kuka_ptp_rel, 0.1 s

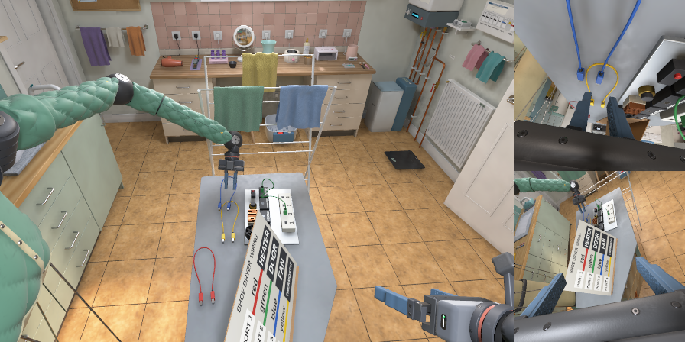R joints 65 37 -40 78 -71 98 -39, 888 -224 1360, -17 75 -64, 95 -5 -31, 110. L joints 61 70 -92 79 -51 70 65, 662 574 933, -18 -63 -76, 96 -27 0, 26. Torso joints 912. Base. Camera 582 -428 1837, 15 76 -63, 98 -19 1

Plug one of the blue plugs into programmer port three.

L: PTP_REL {A1 -0.05, A2 -0.14, A3 -0.01, A4 -0.19, A5 0.14, A6 0.14, A7 -0.06}
